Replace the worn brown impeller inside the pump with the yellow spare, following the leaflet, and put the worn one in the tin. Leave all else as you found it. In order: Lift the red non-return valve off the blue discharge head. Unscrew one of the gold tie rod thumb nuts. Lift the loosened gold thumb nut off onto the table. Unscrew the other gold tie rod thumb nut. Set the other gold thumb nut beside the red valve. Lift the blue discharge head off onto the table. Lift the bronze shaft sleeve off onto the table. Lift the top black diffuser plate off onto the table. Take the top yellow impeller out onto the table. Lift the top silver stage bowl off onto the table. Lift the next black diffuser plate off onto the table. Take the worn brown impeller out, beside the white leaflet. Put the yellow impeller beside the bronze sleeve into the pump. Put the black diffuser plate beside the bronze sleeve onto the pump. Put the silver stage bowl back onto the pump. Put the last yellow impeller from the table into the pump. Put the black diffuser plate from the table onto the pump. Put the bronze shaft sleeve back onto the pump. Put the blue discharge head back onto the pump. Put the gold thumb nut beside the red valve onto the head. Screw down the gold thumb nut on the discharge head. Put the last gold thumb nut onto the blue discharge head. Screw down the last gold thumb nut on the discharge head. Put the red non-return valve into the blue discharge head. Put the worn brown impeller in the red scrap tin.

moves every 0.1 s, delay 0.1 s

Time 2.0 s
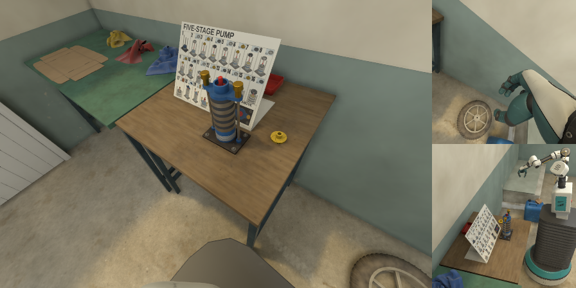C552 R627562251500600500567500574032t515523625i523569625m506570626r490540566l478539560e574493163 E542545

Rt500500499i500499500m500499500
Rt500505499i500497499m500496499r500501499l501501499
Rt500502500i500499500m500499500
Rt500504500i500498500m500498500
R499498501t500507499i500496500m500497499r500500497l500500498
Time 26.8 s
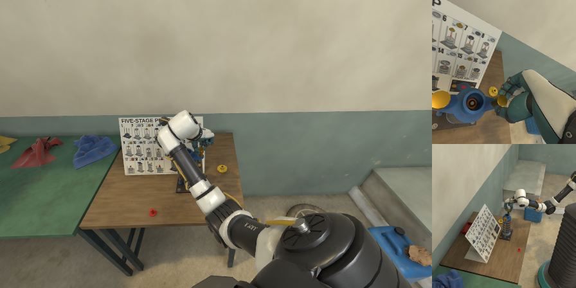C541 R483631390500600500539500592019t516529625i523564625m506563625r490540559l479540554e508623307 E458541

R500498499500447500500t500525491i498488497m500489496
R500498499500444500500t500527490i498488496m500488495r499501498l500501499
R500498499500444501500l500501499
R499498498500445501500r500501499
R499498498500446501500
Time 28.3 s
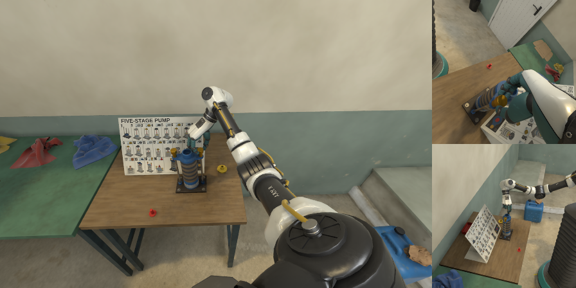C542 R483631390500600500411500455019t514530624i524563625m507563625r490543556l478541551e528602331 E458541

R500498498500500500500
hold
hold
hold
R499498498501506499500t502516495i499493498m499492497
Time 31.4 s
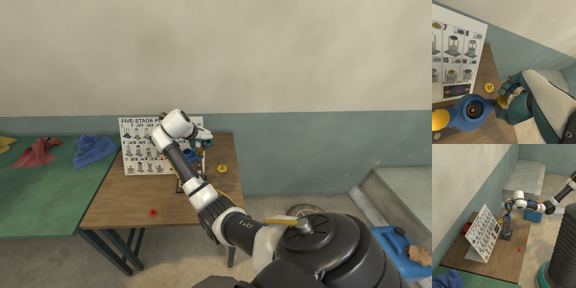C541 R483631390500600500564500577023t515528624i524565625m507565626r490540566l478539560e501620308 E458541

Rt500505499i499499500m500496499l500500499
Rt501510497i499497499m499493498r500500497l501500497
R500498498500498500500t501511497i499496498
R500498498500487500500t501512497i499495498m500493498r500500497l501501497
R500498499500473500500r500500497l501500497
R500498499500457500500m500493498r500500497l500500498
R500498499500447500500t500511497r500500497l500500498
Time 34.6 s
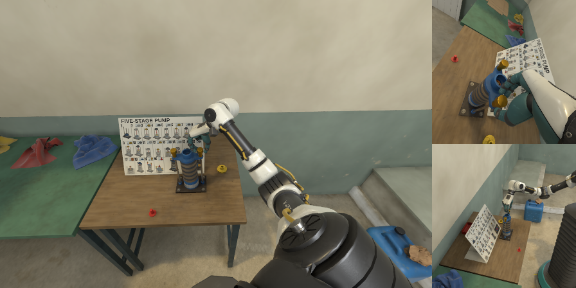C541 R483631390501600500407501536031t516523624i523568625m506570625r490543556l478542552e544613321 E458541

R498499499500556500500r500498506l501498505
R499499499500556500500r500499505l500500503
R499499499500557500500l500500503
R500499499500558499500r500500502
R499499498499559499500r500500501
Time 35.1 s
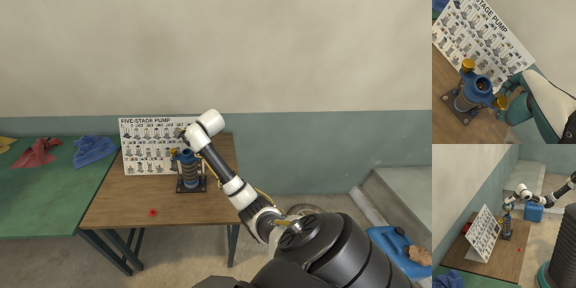C541 R483631391499600500476500597032t515523624i523570625m506570625r490540565l478540558e526625310 E458541

R499499498499557499500r500500501l501500501
R499499498500550499500
R499499498500536498500
R499498498499519499500
hold
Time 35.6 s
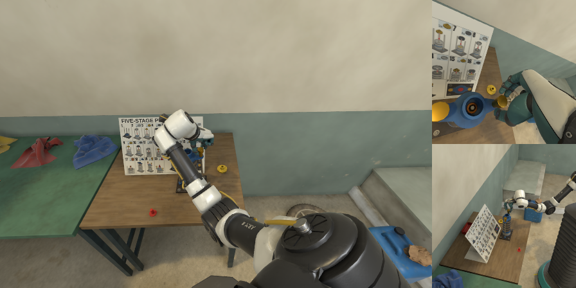C541 R483631390500600501560500580032t515523624i523570625m506571625r490540566l479539560e503621308 E458541

hold
R500498498500500499500t500505500i500497501m500495500
hold
Rt500505500i500496500m500495500
Rt500504500i500494500m500495500
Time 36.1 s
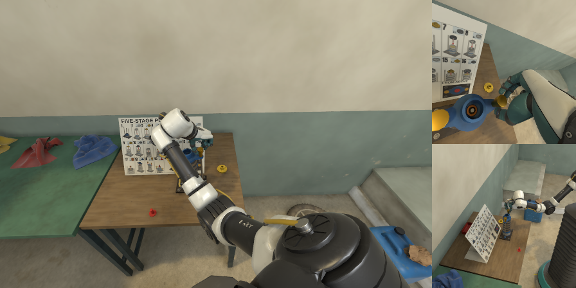C541 R483631390501600500564500577026t515526624i523568626m506567625r490540566l479539560e501620309 E458541

Rt500502500
Rt500505498i500497499m500497498r500500499l500500499
Rt501512496i499495498m500495497r500500497l500500497
Rt501515496i499495498m499494497
R500498498500498500500t501511497m499495498r500500497l501500497
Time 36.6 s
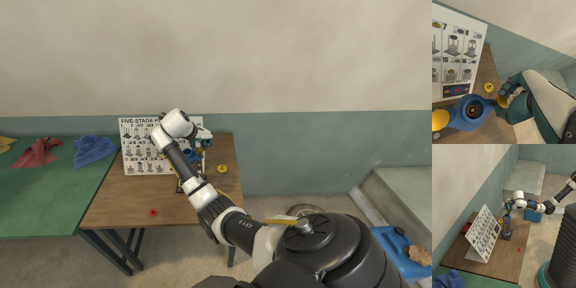C541 R483631390501600500564500577020t515529624i523564625m507564625r490540564l479539558e501620309 E458541

R500498499500488500500r500500497l501501498
R500498499500474500500m500495498l501501498
R501498499500459501500r500500497l500500498
R501498499500448501500
R500498499500443500500t500511497r500501497l500500498
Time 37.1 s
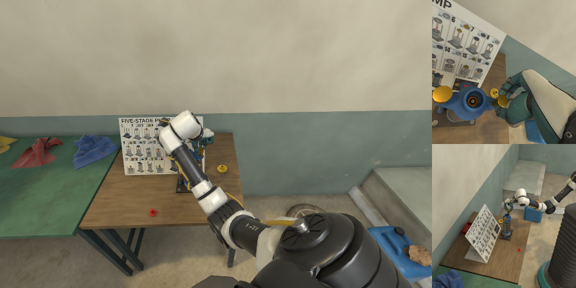C541 R483631391500600499528501596020t516529624i523564625m506564625r490540560l479540554e508623308 E458541

R500498499501442500500t500514496i499494498m500494498l500501498
R500498499500443500500t500516496i499493498r500501498
R499498499500445501500l500501498
R499498499499444501500r499501499
R499498499499444501500l500501499
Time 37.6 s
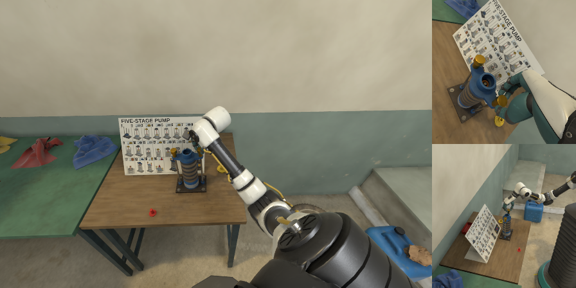C541 R483631390501600500429501570020t516529624i523564625m506564625r490541557l478541551e540619316 E458541

R499498499499443500500
R499498499500443501500r500501499
R499498499500443501500
R499499499500444501500
R499499499500452500500
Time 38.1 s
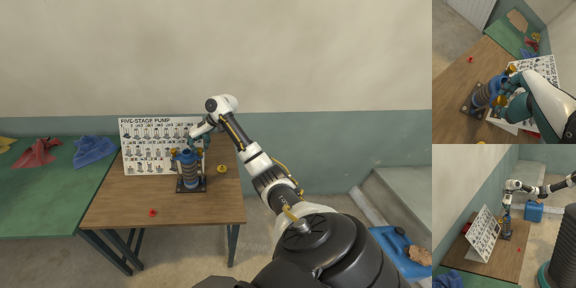C541 R483631390501600500401501489020t516530624i523564625m506564625r490542556l478542551e539608326 E458541

R499498498500472500500
Rt499515495r500501500
R499499498500499500500
R499498498500500500500
R499498498
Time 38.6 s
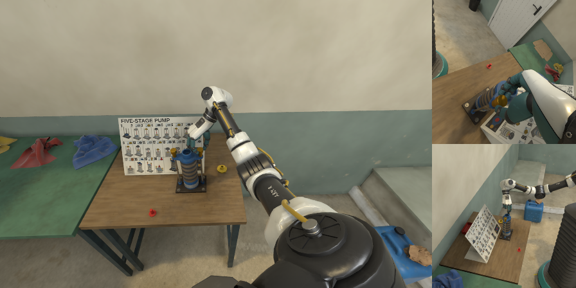C541 R483631390500600500410500456020t516529624i523564625m506564625r490543556l478542551e527601331 E458541

Rt499513496i499494498m500495498
R499498498500504500500t500506498i500498499m500498499
R499498498500510500500t500499500i500501500m500501500
R499498498500521499500t500498500i500503500m500503500
R500498498500532499500t500496500i500505500m500505500
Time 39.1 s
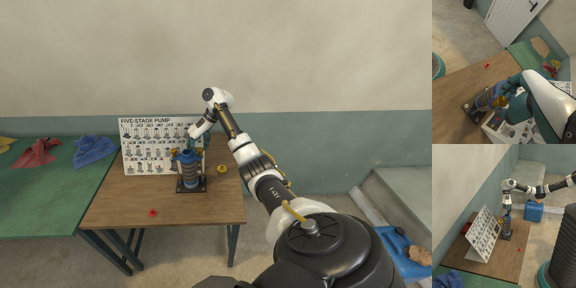C542 R483631390500600500407500463023t515527624i523565625m506564625r490543556l478542551e529602331 E458541

R501499498501544500500
R501499498501552500500
R500498498501556500500m500502500r500498503l500498504
R499498498500557501500i500501500r500499503l500499503
R498498499500556501500r500498506l501498506
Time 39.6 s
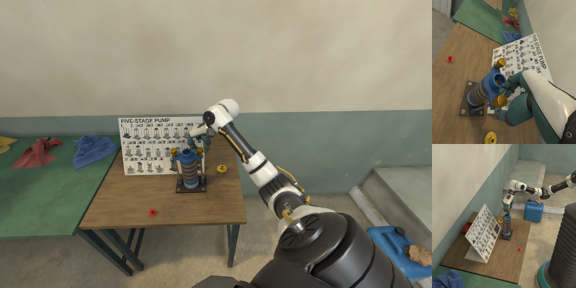C541 R483631390501600500410501543031t515524624i523569625m506569625r490542558l478541553e544612322 E458541

R498499499500556500500r500500504l500500503
R499499499500556500500r500500504l500500503
R499499499500557499500r500500502l500500502
R500499499500558499500r500500502
R499499498500559499500r500500502
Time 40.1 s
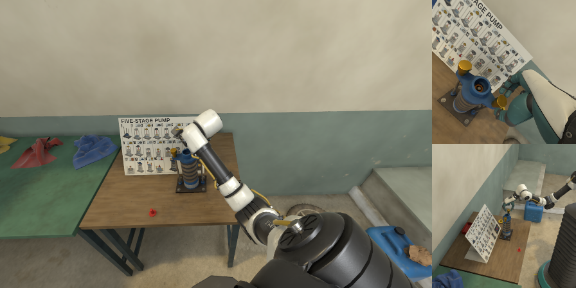C541 R483631391499600500485500599031t515524624i523570625m506570625r490541564l478540558e527625310 E458541

R499499498500557499500l501500501
R499499498499550499500r500499501
R499498498499538499500r500499501
R500498498499521499500l500499501
R500498498500507499500
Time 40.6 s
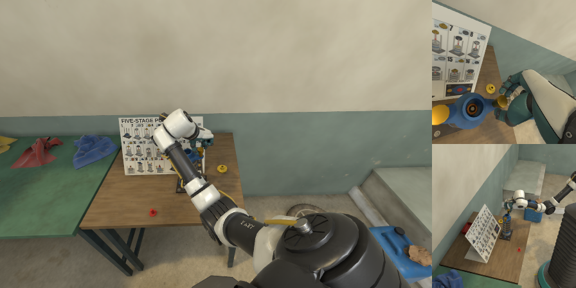C541 R483631390499600500562500579031t515524624i523570625m506570625r490540566l479540559e503621308 E458541

R500498498500501499500
hold
Rt500502500i500498500m500497500
Rt500504500i500496500m500496500
hold
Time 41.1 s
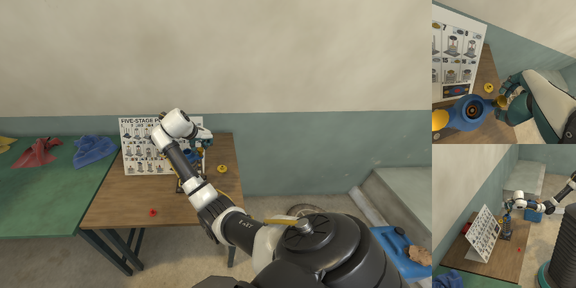C541 R483631390500600500564500577029t515525624i523569625m506569625r490540566l479539560e501620309 E458541

Rt500503500i500496500m500496500
Rt500503500i500496500m500496500
Rm500496500
Rt500501500i500500499m501500500
Rt500508498i499498499m500497499r500500498l500501498
Rt501515496i499494498m500494497r500500497l501500497
Rt501516495m500493497l501500497
R500499498500499500500t501516496i499492499m500492497r500500497l501501497
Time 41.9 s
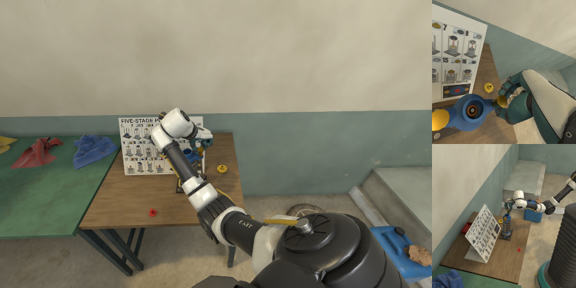C541 R483631390500600500564500577021t515529624i523565625m506565625r490540564l479539558e501620309 E458541

R500498499500489500500i499492498r500500497l501500497
R500498499500476500500t501515496r500500497l500500498
R500499499500460500500r500500497l500500498
R500499499500449500500
R500499499500444500500r500501497l500501498
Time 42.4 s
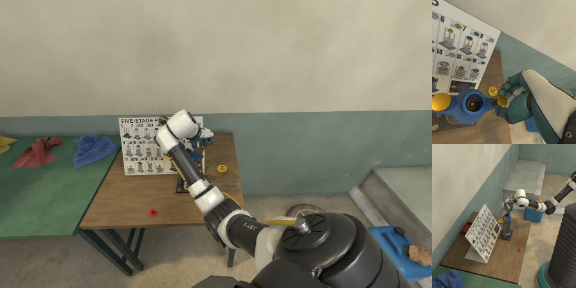C541 R483631391500600500538500592020t515529624i524564625m506564625r490540560l479539554e508623308 E458541

R500499499500443500500
R500499499500443500500
R499499499500444501500r499501499l500501499
R499499499499445501500
R499499498499445500500
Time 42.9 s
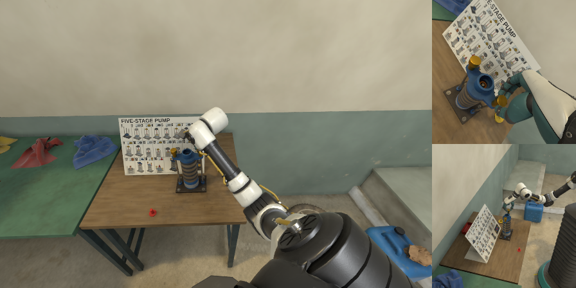C541 R483631391501600500444500583019t516529624i524563625m506564625r490541557l479541552e536621314 E458541

R499499499499443500500i499493498r500501499l500501499
R499499499499442501500
R499499499499443501500
R499499499500444501500
R499499498500450501500
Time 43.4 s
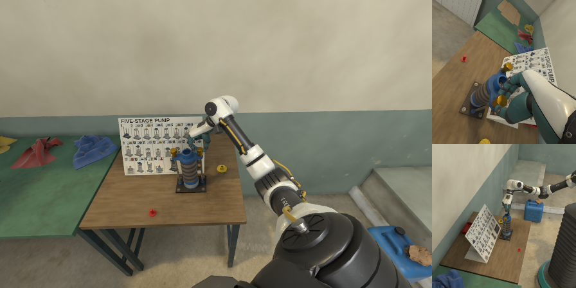C541 R483631390501600500400501501019t516529624i524564625m506564625r490542556l478542551e539608326 E458541

R499499498500469500500
R499499498500488500500
hold
hold
R499499498500505499500t499511497i499496499m500496498
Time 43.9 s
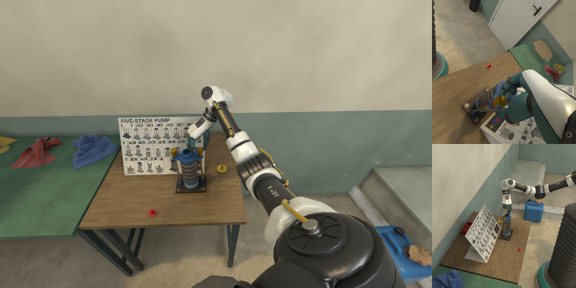C542 R483630390500600500410500455019t517529624i524563625m506563625r490542556l478542551e527601331 E458541

R499499498500512499500t500502500i500499500m500499500
R499499498501523500500t500499500i500502500m500502500
R500499498501533500500t501497500i500504500m500504500
R500499498500545500500t501496500i500505500m500505500
R500499498500553500500i500503500
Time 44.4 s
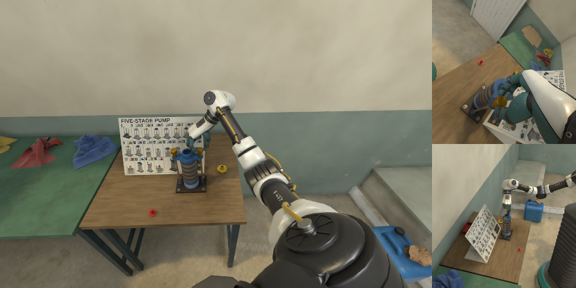C541 R483631390501600500402501482024t516526625i524565625m506565625r490542556l478542551e535606328 E458541

R500498498501557501500r500499502l500499501
R499498498501557501500t499499500i500501500m500501500r500499504l501498503
R498498498501557501500i500502500m500501500l501498506
R498498499500556500500r500499506l500499504
R499498499500555499500r500499505
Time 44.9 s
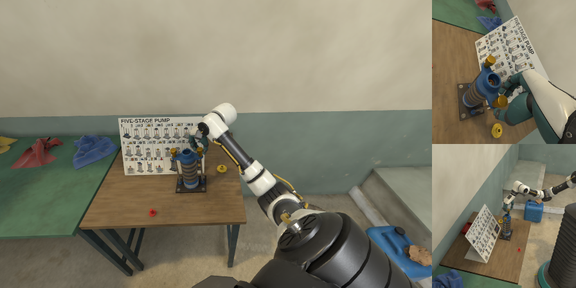C541 R482631390500600500428500569031t516523625i524569625m506569625r490541559l479540554e541618316 E458541

R500498499500555499500r500499505l500500502
R500499499500556499500r500500502
R500499499500558499500r500500502
R499499498500556499500l500500501
R499499498500549499500
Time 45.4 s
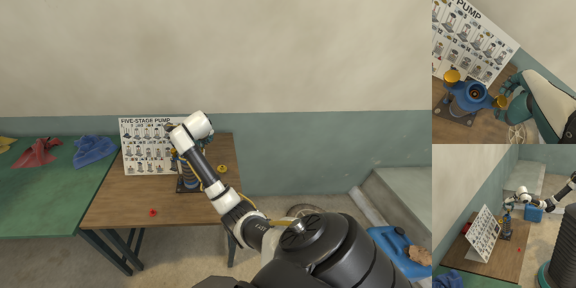C541 R483631391499600500516500599032t516523625i524570625m506570625r490540565l478540558e514625308 E458541

R499498498500536499500l501500501
R499498498500519499500
R500498498
Rl500499501
hold
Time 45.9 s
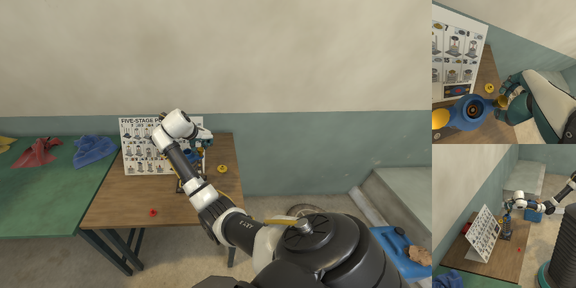C541 R483631390500600501563499578032t516523625i524570625m506570625r490540566l479540559e502620308 E458541

Rt499506500i500497501m500496501
Ri500492501
Rt500506500i500496500m500495500
Ri500497500
Rt501506498i499498498m500497498r500500499l500500499
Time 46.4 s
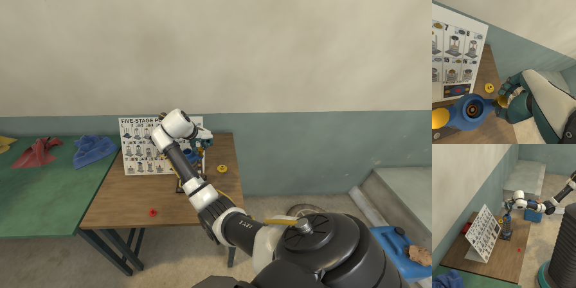C541 R483631390500600500563499578023t515528625i524565626m506566626r490540566l479539560e502620308 E458541

Rt501513496i499494498m500494497r500500497l501500497
R500498499500498500500t502517495i499492498m499492497
R500497499500488500500i499492498r500500497l501501497
R500497499500474500500r500500497l501501497
R500497499500459500500t501516495r500500497
R500497499500450500500r500500497l500500498
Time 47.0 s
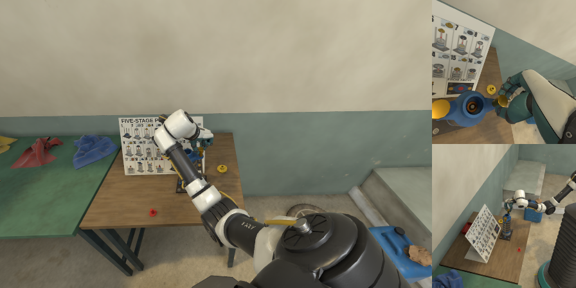C541 R483631390500600500549500587020t515530624i523564625m506564625r490540562l479540556e505622308 E458541

R500497499500445500500r500500497l500500498
R500497499500443500500
R500497499500442500500r500501498l500501498
R499497499500444501500
R499498499500445501500
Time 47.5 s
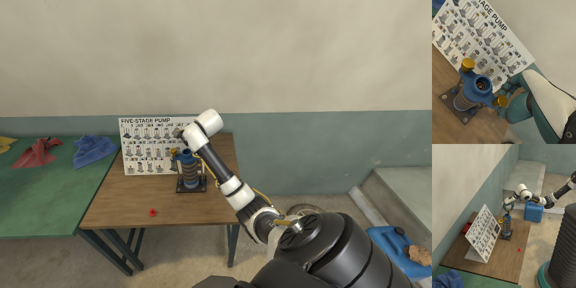C541 R483631390501600500459501591020t516529624i523564625m506564625r490540558l479540552e531623312 E458541

R499498499499444501500t500517495r499501499l500501499
R499498499499443501500
R499498499499443501500
R499498499500443500500r500501499
R499498499500443500500
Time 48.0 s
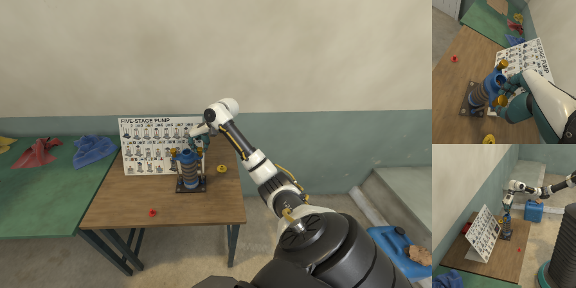C541 R483631390501600500402501517020t515530624i523564625m505564625r490541557l478542551e542610324 E458541

R499498499500452500500
R499498498499473501500
hold
R499498498500499500500t498517495r500501499
hold
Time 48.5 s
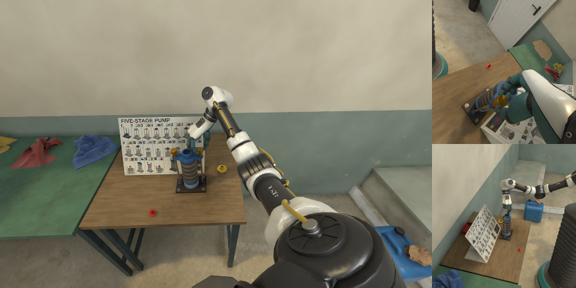C542 R483631390500600499410499456019t516529624i523564625m506564625r490542556l478542551e528601331 E458541

Rt499514496i499494498m501495498
R498498498500504499500t500505499i500498500m500498500
R498497498500510499500t501499500i500501500m500501500r500499501
R499497498501522500500t501498500i500504500m499503500
R500498498501533500500t501497500i500506500m500505500
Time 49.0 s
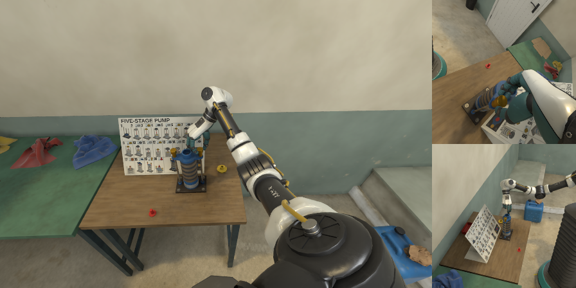C542 R483630390500600500408500461022t515527625i524564625m506564625r490542556l478542551e528602331 E458541

R501499497500544500500i500504500
R501499498500551500500t500498500m500503500
R500499498500556500500r500500501l500499501
R499498498501557501500i500501500m500501500r500499504l501497503
R498498498501557501500l500498505
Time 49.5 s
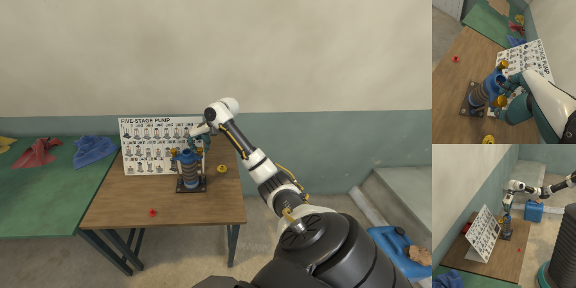C541 R483631390501600500406501535030t515524625i523569625m506569625r490542557l478541551e544612322 E458541

R498498499500556500500m501501500r500499507
R499499499500556500500l500500502
R499499499500556499500r500500504l501500502
R500499499500556499500
R500499499499558499500r500500501l500500502
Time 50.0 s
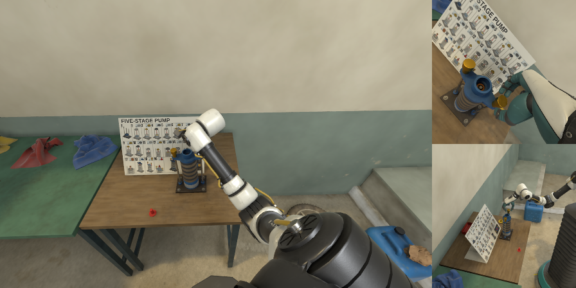C541 R483630390499600500485500599032t515523625i524570625m506570625r490540565l479539557e520625309 E458541

R500499498499556499500l500500502
R499499498500550499500
R499499498500537498500
R499498498499520499500l500500501
hold
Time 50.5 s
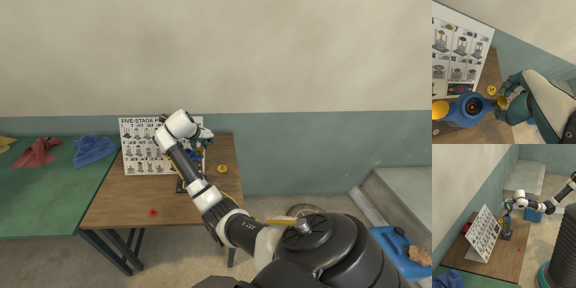C541 R483631390500600501558500581032t515523625i524570625m507570625r490540566l479539559e503621308 E458541

R500498498
hold
Rt500505499i500498500m500497500
Rt500506499i500496500m500495500
Rt500505500
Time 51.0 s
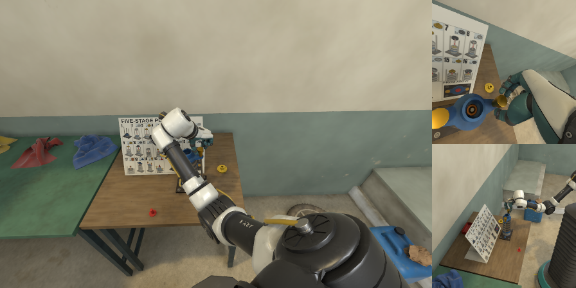C541 R483630390500600500563500578031t515524625i524570625m507570625r490540566l478539560e501620309 E458541

Rt500503500i500496500m500495500
Rt500498500i500496500m499500500
Ri500496500
Rt500505499i500499500m500497499
Rt501512498i499497499m500494498r500500497l501500498
Rt501512497
Rt501511497i499495498m500494498r500500497l501500497
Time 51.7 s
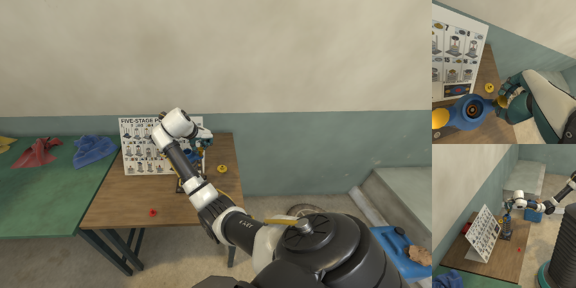C541 R483630390500600500562500578021t515529624i524565625m506565625r490540565l479539559e501620309 E458541

Rr500500497l501500497
R500498499500489500500
R500498499500475500500r500500497l500500498
R500498498500460500500r500500497l500500498
R500498499501451500500
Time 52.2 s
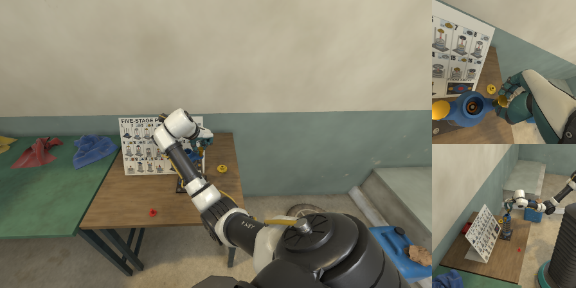C541 R483630390500600499544501590020t516529624i523564625m506564625r491540560l479539555e508623308 E458541

R500498499501445500500t500510497r499501498l500501498
R500498499500443500500t500512497r499501498l500501498
R500498499500443500500t500514496i500495499m500494498
R499498499500444501500t500516495i499494498m500493497r500501499l500501499
R499498499500444501500l500501499
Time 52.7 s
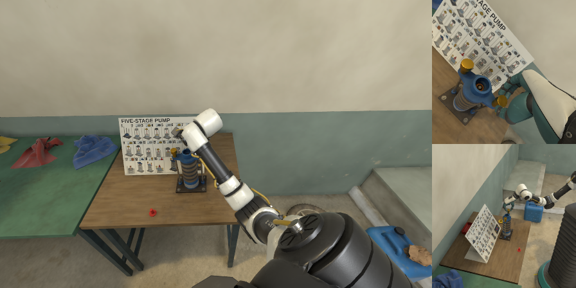C541 R483630391501600500461500592020t516529624i523564625m506564625r490541557l479540552e530623312 E458541

R499498499499444501500r500502499
R499498499499443500500l500501499
R499498499499444500500
R499498499499443501500
R499499499500442501500
